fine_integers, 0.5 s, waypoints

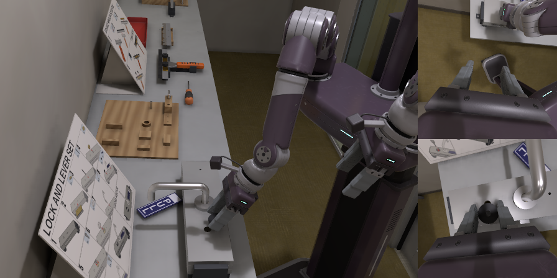R 506 43 115, 44 -20 -87, -42 -91 0, 42. L 347 255 345, 22 -29 -93, -53 -84 14, 60. Base. Camera 969 685 879, -46 -69 -56, -86 50 8
50602,4286,11515,28707,-6389,7497,4248,34742,25463,34542,27828,-7638,4249,5968,0,0,0

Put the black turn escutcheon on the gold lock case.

52779,3257,9915,29176,-6365,6084,3262,34751,25422,34539,27847,-7780,4208,5968,1,3,3
